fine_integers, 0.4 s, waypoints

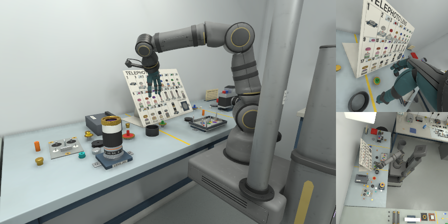R 414 162 176, 0 1 -100, 50 -86 -1, 73, tips 12 -3 104, 20 82 106, 5 82 105. Base. Camera -224 624 314, 73 -63 -27, -65 -76 2
41443,16176,17647,-30265,-8153,-9,7255,1212,-330,10439,2041,8186,10551,538,8184,10544,0,0,0

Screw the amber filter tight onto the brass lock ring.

45873,-73,17201,-31069,-4869,-15,7237,1143,-388,10443,2048,8235,10516,521,8202,10565,1,5,0
